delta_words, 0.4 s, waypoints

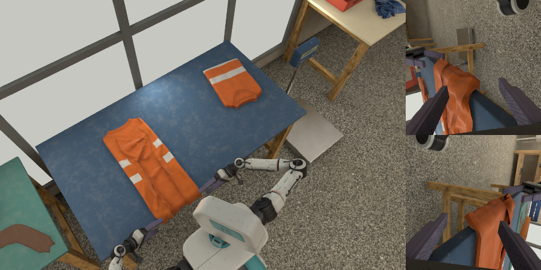R 56 1677 584, -74 50 -46, -44 -86 -24, 90. L -190 1677 392, 62 50 60, -33 87 -37, 89. Base. Camera 1684, 2 87 49, 100 -3 0

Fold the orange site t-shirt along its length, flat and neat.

R left 37 down 10 near 20 tipaway 0 L right 29 down 9 away 31 tipaway 0 B500500500
